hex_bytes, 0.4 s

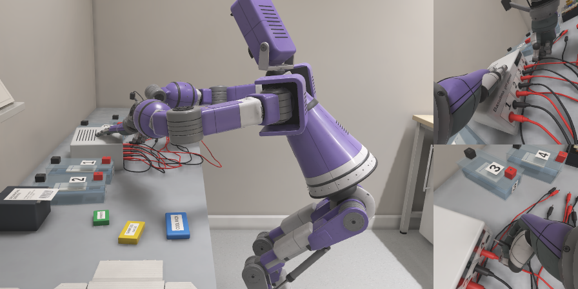R -316 489 1685, -27 80 -53, -18 50 85, 0, tips 19 36 106, 19 56 108, 7 45 63, -10 43 55. L -330 460 1500, -19 97 17, 71 25 -66, 31, tips 56 -104 75, 27 -144 96, 4 -156 99, -18 -146 97. Base. Camera 518, 1 27 96, 100 -4 0

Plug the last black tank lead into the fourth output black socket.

8417DF82D82670E7C4FFF800800800800800800800800800800800800800800800800800800D768008008007FE80C80680581C8167FE80D804800800800
